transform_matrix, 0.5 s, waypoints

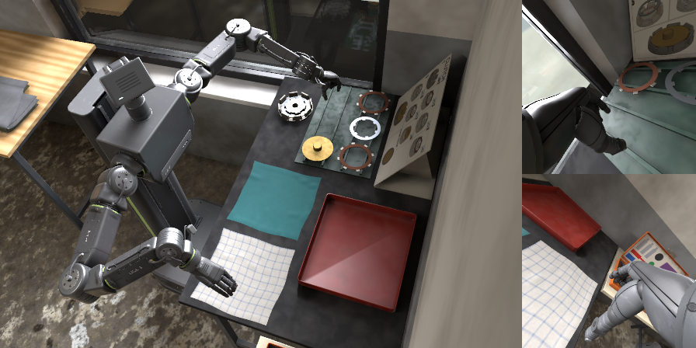R 460 -332 173, 0 0 -100, 100 0 0, 81, tips 13 -10 103, 18 89 104, 3 90 105, -11 90 102, -24 88 86. L 478 527 76, 11 -6 -99, -46 -89 0, 34, tips 12 -7 105, 12 -70 106, 5 -37 62, -8 -34 56, -18 -33 50. Base. Camera 949 -679 1422, -35 47 -81, 90 42 -14
right matrix: -0.001 1.000 -0.001 0.460 1.000 0.001 0.000 -0.332 0.000 -0.001 -1.000 0.173; gripper: 0.081; thumb: 0.013 -0.010 0.103; index: 0.018 0.089 0.104; middle: 0.003 0.090 0.105; ring: -0.011 0.090 0.102; little: -0.024 0.088 0.086
left matrix: 0.882 -0.457 0.111 0.478 -0.453 -0.889 -0.062 0.527 0.127 0.004 -0.992 0.076; gripper: 0.034; thumb: 0.012 -0.007 0.105; index: 0.012 -0.070 0.106; middle: 0.005 -0.037 0.062; ring: -0.008 -0.034 0.056; little: -0.018 -0.033 0.050
base: 0.000 0.000 0.000

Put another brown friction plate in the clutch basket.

right matrix: -0.001 1.000 -0.001 0.460 1.000 0.001 0.001 -0.332 0.001 -0.001 -1.000 0.173
left matrix: 0.873 -0.430 0.231 0.601 -0.416 -0.903 -0.109 0.575 0.255 -0.001 -0.967 0.072; thumb: 0.013 -0.008 0.105; index: 0.012 -0.071 0.106; middle: 0.005 -0.037 0.063; little: -0.018 -0.032 0.050
base: 0.000 0.000 -0.001
